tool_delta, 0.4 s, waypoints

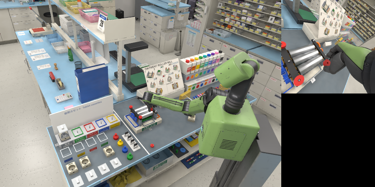R 135 1021 1211, 2 100 3, 49 -3 87, 20, tips 16 29 124, 24 65 125, 6 64 125, -10 43 56. Base. Camera 1209, 3 58 81, 100 -5 0

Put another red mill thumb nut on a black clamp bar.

R500500500500500500485t501510497i499494499m500497499r500500500 B512500478
